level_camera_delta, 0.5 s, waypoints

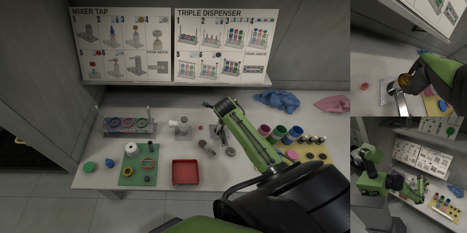R 240 667 486, 3 100 -1, 60 -1 80, 18, tips 15 23 124, 15 70 125, 6 43 72, -10 40 65. Base. Head -25 53. Camera 787, 0 80 60, 100 0 0

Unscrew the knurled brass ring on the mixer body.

R498500499491390443484t502522494i504478493m500500494r500500494 B500500500
